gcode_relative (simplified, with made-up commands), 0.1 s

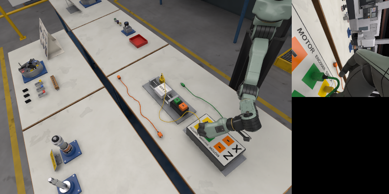R 767 -5 1008, -30 -62 -72, 90 -44 1, 31, tips 20 20 148, 19 88 150, 8 52 89, -13 48 79. Base. Camera 1284 156 1955, -41 -48 -77, -63 76 -14

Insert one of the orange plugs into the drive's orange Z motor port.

G91 G1 X5.7 Y-6.4 Z8.2 A3.5 B-2.2 C-0.1 S26.8
